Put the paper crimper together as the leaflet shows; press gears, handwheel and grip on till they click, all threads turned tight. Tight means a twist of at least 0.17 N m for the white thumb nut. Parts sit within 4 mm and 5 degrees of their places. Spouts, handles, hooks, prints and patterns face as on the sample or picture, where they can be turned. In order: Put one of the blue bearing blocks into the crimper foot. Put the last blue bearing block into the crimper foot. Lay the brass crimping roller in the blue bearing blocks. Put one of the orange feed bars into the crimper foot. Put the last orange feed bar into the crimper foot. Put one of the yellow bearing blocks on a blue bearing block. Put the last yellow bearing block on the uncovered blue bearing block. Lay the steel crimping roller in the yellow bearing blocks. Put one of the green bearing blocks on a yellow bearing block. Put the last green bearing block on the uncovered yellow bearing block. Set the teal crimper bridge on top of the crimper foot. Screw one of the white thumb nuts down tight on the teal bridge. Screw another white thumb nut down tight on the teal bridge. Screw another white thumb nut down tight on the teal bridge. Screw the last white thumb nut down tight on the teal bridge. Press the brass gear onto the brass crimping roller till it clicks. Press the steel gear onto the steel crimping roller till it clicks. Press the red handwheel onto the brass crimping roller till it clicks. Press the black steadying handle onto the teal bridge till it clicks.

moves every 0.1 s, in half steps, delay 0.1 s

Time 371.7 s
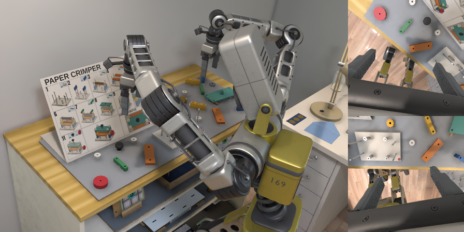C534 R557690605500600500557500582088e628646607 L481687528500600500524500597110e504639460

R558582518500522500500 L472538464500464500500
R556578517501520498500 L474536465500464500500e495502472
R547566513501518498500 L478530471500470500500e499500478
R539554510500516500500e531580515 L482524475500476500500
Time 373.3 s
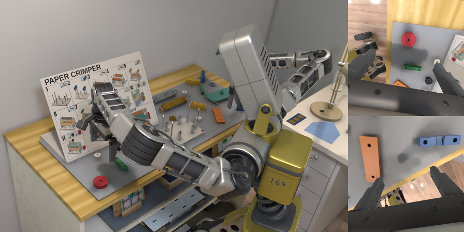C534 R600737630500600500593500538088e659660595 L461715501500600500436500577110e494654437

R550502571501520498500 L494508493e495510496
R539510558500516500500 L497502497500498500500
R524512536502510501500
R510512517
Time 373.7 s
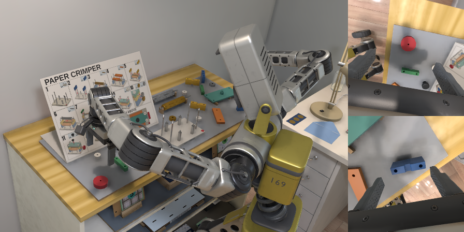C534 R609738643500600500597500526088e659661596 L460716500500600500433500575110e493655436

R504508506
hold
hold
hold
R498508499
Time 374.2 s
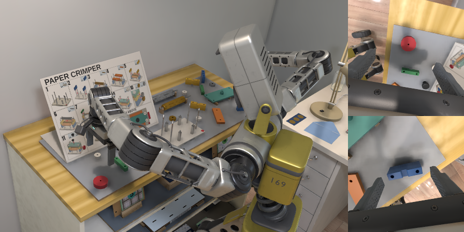C534 R610739644500600500597500526088e659661596 L460716500500600500433500575110e493655436

R496518498
R496524498
R499526497
R499522497
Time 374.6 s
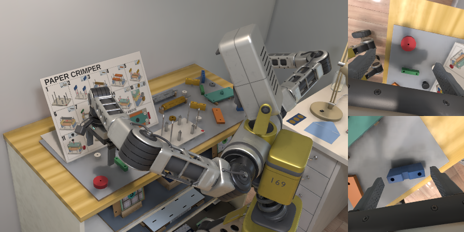C534 R609745643500600500597500526088e658662597 L460716500500600500434500575110e493655436

R500514500
R500508500
hold
hold
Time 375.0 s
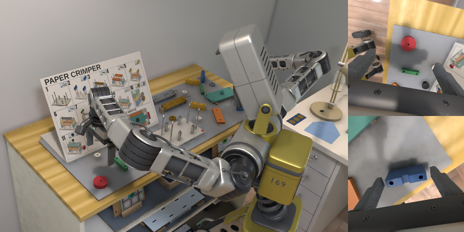C534 R609746643500600500597500526088e658663598 L460716500500600500434500575110e493655436

R499500502500500500460
R499500502500500500460
R500500500500500500460
R500500500500500500490
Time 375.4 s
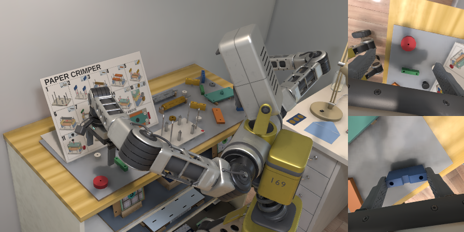C534 R609746643500600500597500526071e658663598 L460716500500600500434500575110e493655436

R500500500500500500490
R500500500500500500490
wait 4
R500488500
R497476497500502500500
R483464489500508500500
R466458477500516500500
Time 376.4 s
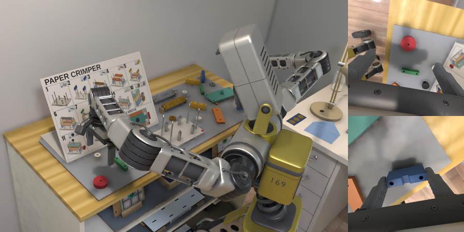C534 R608743643500600500597500525071e658661597 L460716500500600500434500575110e493655436

R445458461500526500500
R430460451500534500500
R423462446500536500500
R422464443499536502500
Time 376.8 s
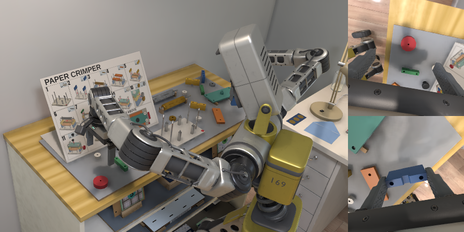C534 R596734634500600501600500504071e655660599 L460716500500600500433500575110e493655436

R422464443497538501500
R423464446498538499500
R425466447500536500500
R428468450499534502500
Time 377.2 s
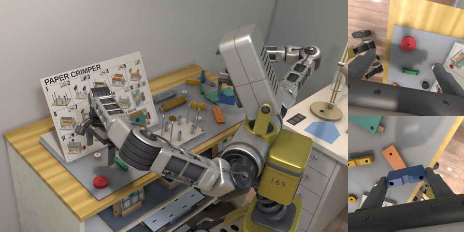C534 R579726622501600500597499476071e647663607 L460716500500600500433500575110e493655436

R434470455499532502500
R441472460499528502500e447488523
R443470461499528502500e445442501
R433466454501532503500e432416486
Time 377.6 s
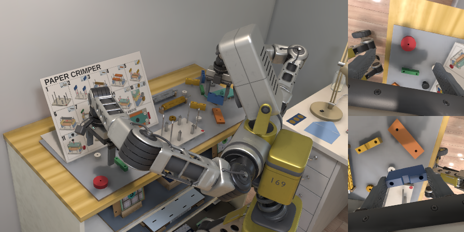C534 R565720612501600500589499455071e635660612 L460716500500600500434500575110e493655436

R424464448501534503500e421412477
R422466448499534502500
R430470451499532502500
R448480465499522502500
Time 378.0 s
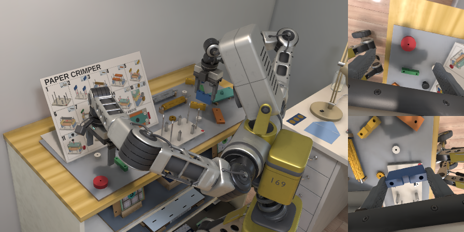C534 R550713601501600500575499434071e618643607 L460716500500600500434500575110e493655436

R469490480501512503500
R486496492501506503500
hold
hold
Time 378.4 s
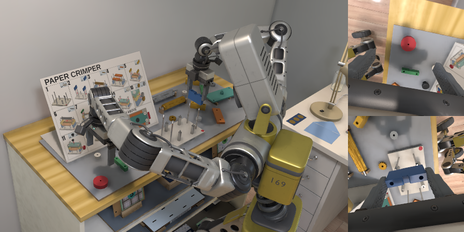C534 R544711597500600500569500428071e614640605 L460716500500600500434500575110e493655436

R499498502
R499500502
R500508500
R502518501
R502522501
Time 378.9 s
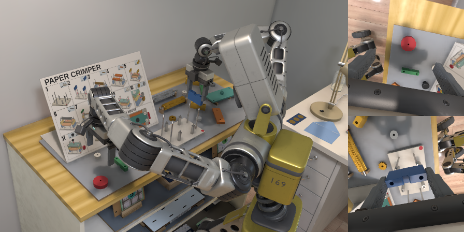C534 R544713597500600500569500428071e613640606 L460716500500600500434500575110e493655436

R500524500
R500524500
R500524500
R500522500
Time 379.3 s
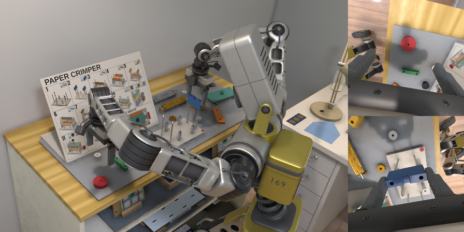C534 R544719597500600500569500428071e612641607 L460716500500600500433500575110e493655436

R500518500
R500510500
hold
hold
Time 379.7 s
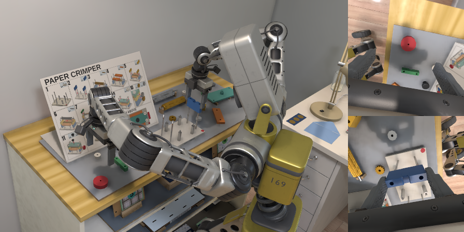C534 R544721597500600500569500428071e611642607 L460716500500600500433500575110e493655436

R500520500
R500542500
R500560500
R500568500
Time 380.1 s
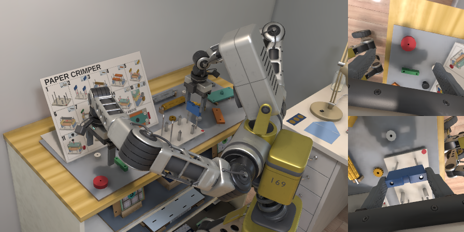C534 R544729597500600500569500428071e608644609 L460716500500600500434500575110e493655436

R500568500e471522516
R502562501e479534524
R502544501e488530519
R500524500
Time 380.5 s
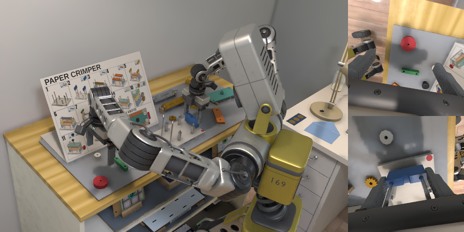C534 R544742598500600500569500427071e604649613 L460716500500600500434500575110e493655436

R499508497500500500500
hold
hold
R500500500
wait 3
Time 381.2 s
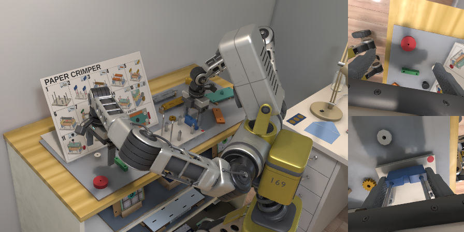C534 R544743597500600500569500427071e603650613 L460716500500600500433500575110e493655436

R500500500500500500510
R500500500500500500509
hold
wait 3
R500490500
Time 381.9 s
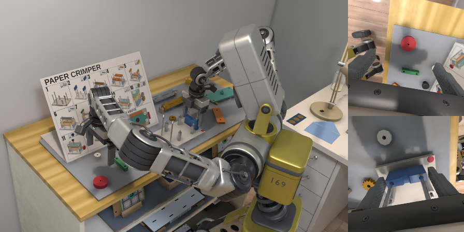C534 R544743597500600500569500427080e603649613 L460716500500600500434500575110e493655436

R500476500
R500458500
R500444500
R500436500
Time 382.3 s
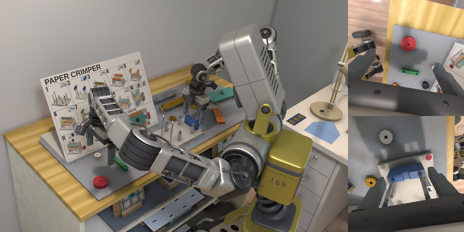C534 R544736597500600500569500428080e607647611 L460716500500600500434500575110e493655436

R502434501
R509440504
R520452509503496499460
R542476518507492499460
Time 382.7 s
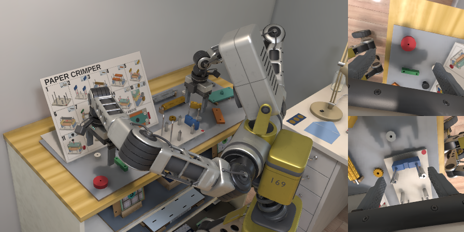C534 R546722598500600500569500428079e614645609 L460716500500600500434500575110e493655436

R564502527509490499467
R578522535511488500500
R584534538512486498500
R579536533512486497500
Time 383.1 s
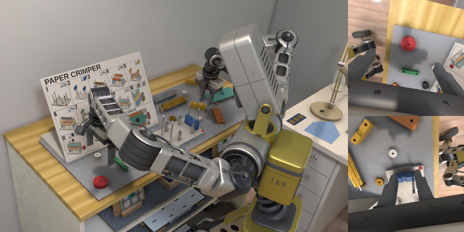C534 R560724604500600507575505434032e632656612 L460716500500600500434500575110e493655436

R571534528512486497500e572546489
R569532527512488497500e564494462 L500500500
R577534533512488497500e562460440
R579534540512486497500
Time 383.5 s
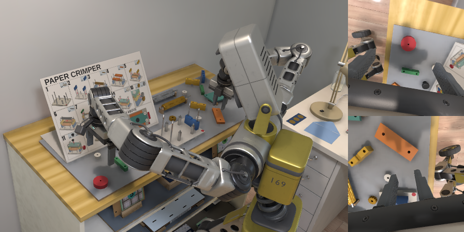C534 R576731611500599516581509443032e647658604 L460716500500600500433500575110e493655436

R563530552512486497500
R537522568513486495500
R507510586513484495500
R485502598513484495500
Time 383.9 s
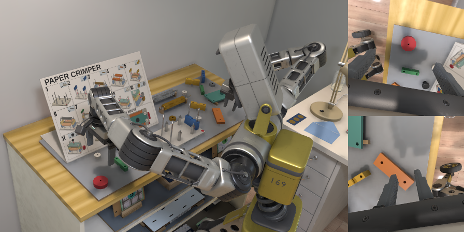C534 R587737623500597525588512453032e651655599 L460716500500600500433500575110e493655436

R476500603516484494500
R474498604516484494500
R471496605513484495500
R471496605514484493500
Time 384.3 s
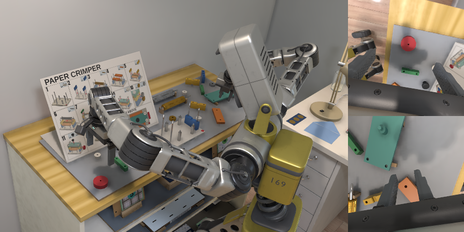C534 R582737646501594535593512466032e646662608 L460716500500600500434500575110e493655436

R471498605516484494500
R470496602516486494500
R470496598516486494500
R472496592514486493500
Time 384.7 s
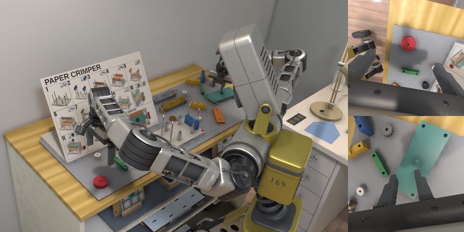C534 R575736669501589545597510478032e639677616 L460716500500600500434500575110e493655436

R479496585513488495500e464652524
R486500574510492496500e451636514
R480498568510492496500e440592509
R475496579512490492500
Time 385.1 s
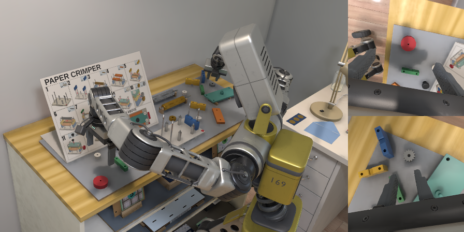C534 R571736686500586552599507487032e629704620 L460716500500600500434500575110e493655436

R473496595515488491500
R471500590514488493500
R474504576512488492500
R483508549509492495500
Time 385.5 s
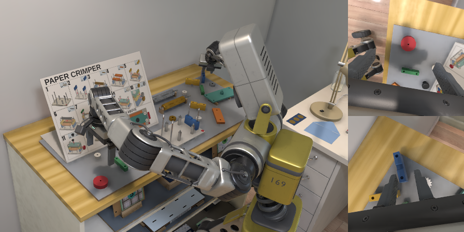C534 R566736707501580559600500497032e612709622 L460716500500600500434500575110e493655436

R492510525
R498506510504500502500
hold
hold
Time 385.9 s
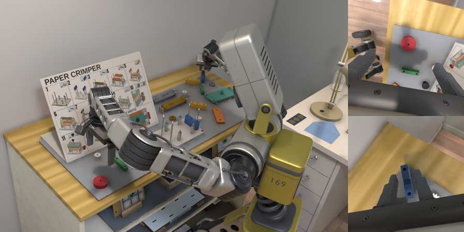C534 R565738710501579561600500499032e610709622 L460716500500600500434500575110e493655436

hold
R496510498
R497520497
R497528497
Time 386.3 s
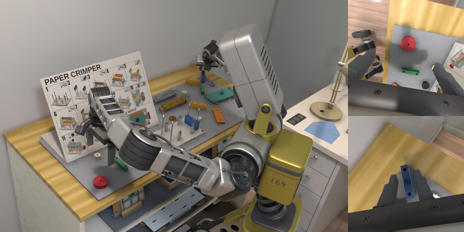C534 R564739710501579562600500499032e610710622 L460716500500600500433500575110e493655436

R498528499
R498524499
R500518500
R500510500
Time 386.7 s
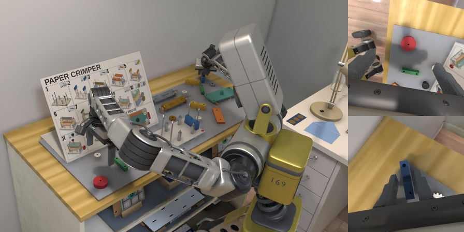C534 R564745709501579562600500499032e610712621 L460716500500600500434500575110e493655436

R500504500
hold
R500498500500500500468
hold
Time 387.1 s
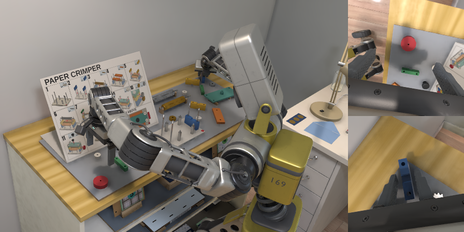C534 R564746709501579561600500499031e610712621 L460716500500600500434500575110e493655436

hold
R500500500
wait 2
R500488500
R499474497
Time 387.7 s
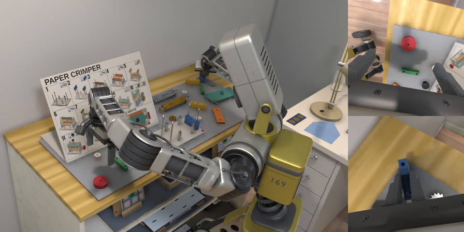C534 R564745709501579561600500499015e610712621 L460716500500600500434500575110e493655436

R495458487500498500500
R490448472498496499500
R481450447498492499500e524496499
R472460423498488499500
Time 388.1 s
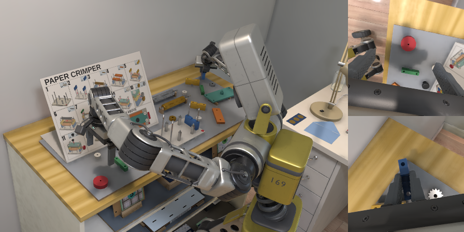C534 R562736705499579561600500501015e614709622 L460716500500600500433500575110e493655436

R468470406498484499500
R466474401496484500500
R465478398496484500500
R463478398496484500500
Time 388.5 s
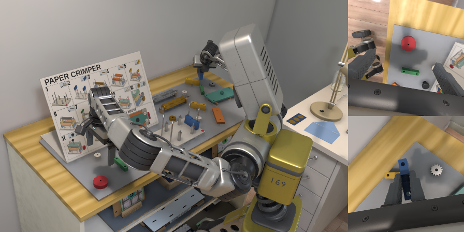C534 R555729685493580559599500512015e621708621 L460716500500600500434500575110e493655436

R464478396498484499500e505506498
R466476396498482499500
R463478398498482499500
R463476398497484501500
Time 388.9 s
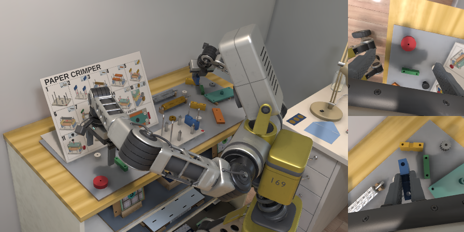C534 R548724662486581557597500525015e621708621 L460716500500600500434500575110e493655436

R461476397497484501500e475490507
R463476398498484499500e472476510
R464476396498482499500e467478510
R464478396499482502500e456478507
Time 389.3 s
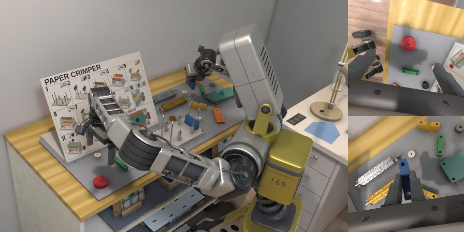C534 R539718637478581554592500538015e614705623 L460716500500600500434500575110e493655436

R463476398499484502500e443476506
R463476398500484500500e435474505
R464480396500482500500e432468502
R464482396499482502500e432456497
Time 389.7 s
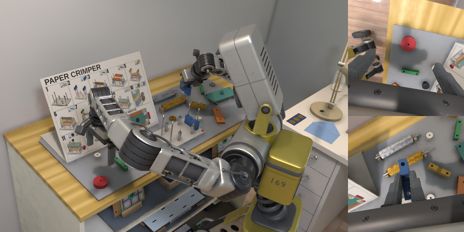C534 R532714617472581552588500548015e601699624 L460716500500600500434500575110e493655436

R463486398499484502500e431450495
R463490398500484500500e423448487
R463492398500482500500e418452478 Le500498500
R465490398502482501500e419448470
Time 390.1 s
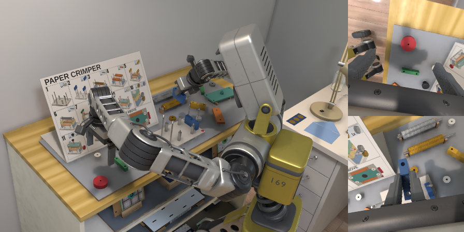C534 R524711595465580548581500559015e584688621 L460716500500600500434500575110e493654436

R467492404501484503500e428442465
R469494413501486503500e439440464
R479500437500490500500e460452472
R489502465500494500500e479472483
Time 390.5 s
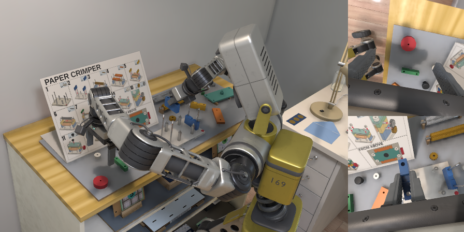C534 R517710575459579545574500568015e570676613 L460716500500600500434500575110e493655436

R495502487
hold
R500500500
hold
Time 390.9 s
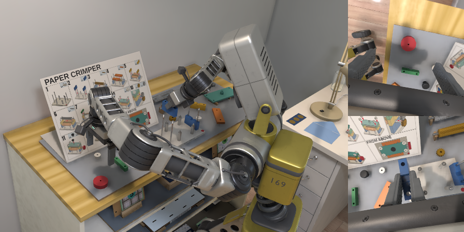C534 R516710572458579545573500569015e569675612 L460716500500600500434500575110e493655436

R500502500
R500510500e502498501
R500520500e504496502
R500524500499500502500e506496502
R498524499e504496502
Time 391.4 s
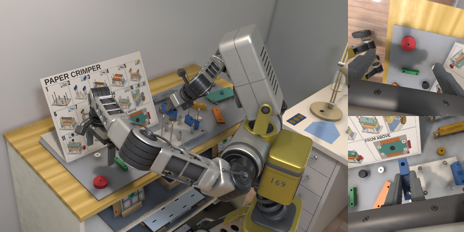C534 R516714572457579544573501569015e570675613 L460716500500600500434500575110e493655436

R500524500e502498501
R500524500e502498501
R500522500e502496501
R500516500e501494498
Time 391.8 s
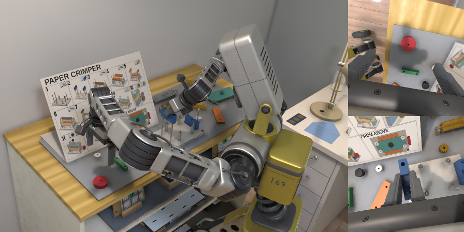C534 R516719572457579544573501569015e570674613 L460716500500600500434500575110e493655436

R500508500
hold
hold
R500520500
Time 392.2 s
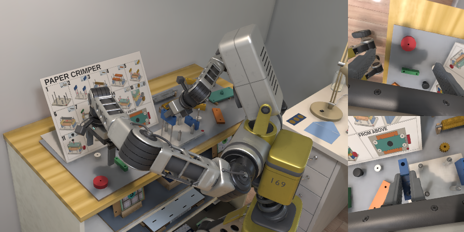C534 R516720572457579544573501569015e570674613 L460716500500600500433500575110e493655436

R500542500
R500560500
R500568500
R501570498
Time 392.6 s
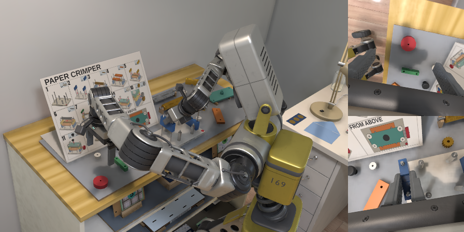C534 R516732572457579544573501569015e569680613 L460716500500600500433500575110e493655436

R501564498
R500544500
R500524500
hold
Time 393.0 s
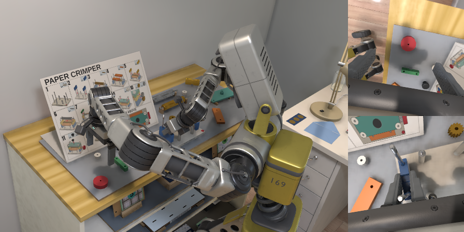C534 R516742572457579544573501569015e567686613 L460716500500600500434500575110e493655436

hold
hold
R500500500500500500510
R500500500500500500509
hold
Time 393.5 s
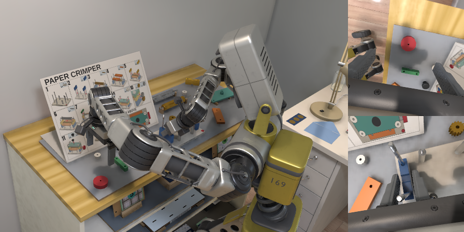C534 R516742572457579544573501569024e567686613 L460716500500600500434500575110e493655436

hold
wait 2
R500488500
R500474500
R500456500
